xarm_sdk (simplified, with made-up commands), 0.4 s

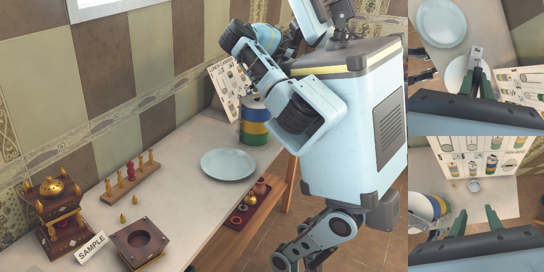R 449 -293 295, 36 -3 -93, 29 -95 14, 42. L 426 -69 267, 28 25 -93, 90 -40 17, 17. Base. Camera -364 1048 846, 60 -61 -52, -71 -70 0
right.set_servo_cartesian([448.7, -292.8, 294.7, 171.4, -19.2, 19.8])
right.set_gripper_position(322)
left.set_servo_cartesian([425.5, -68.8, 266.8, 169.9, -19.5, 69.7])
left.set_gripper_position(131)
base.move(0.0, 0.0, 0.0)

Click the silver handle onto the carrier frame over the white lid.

right.set_servo_cartesian([448.2, -292.7, 293.9, 171.4, -19.1, 19.8])
left.set_servo_cartesian([424.9, -69.5, 269.8, 170.6, -19.2, 69.4])
left.set_gripper_position(347)
